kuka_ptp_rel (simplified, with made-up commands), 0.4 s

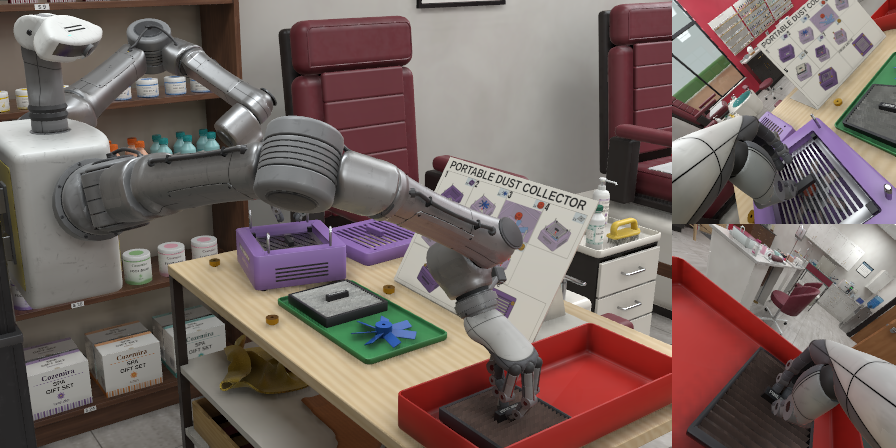R joints 94 93 -122 84 -107 64 -76, 511 -689 42, 0 1 -100, 5 -100 -1, 7, tips 16 36 135, 26 60 136, 7 59 135, -11 46 60. L joints 109 56 -103 114 -110 51 -105, 572 75 135, 0 0 -100, -96 29 0, 23, tips 15 -31 134, 25 -70 135, 7 -70 135, -11 -43 72. Torso joints 645. Base. Camera -277 -1427 669, 52 80 -31, 84 -55 -1

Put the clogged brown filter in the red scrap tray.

R: PTP_REL {A1 -1.09, A2 -0.30, A3 0.86, A4 -0.31, A5 -0.07, A6 -0.14, A7 0.12}
R: GRIP(12.0)
R: SET_thumb({thumb_x -2.3, thumb_y -21.0, thumb_z 6.1})
R: SET_index({index_x 1.8, index_y 10.2, index_z 3.0})
R: SET_middle({middle_x 2.3, middle_y 13.4, middle_z 5.3})
L: PTP_REL {A1 -0.09, A2 -0.15, A3 -0.03, A4 -0.15, A5 -0.05, A6 -0.03, A7 0.01}
L: GRIP(22.4)
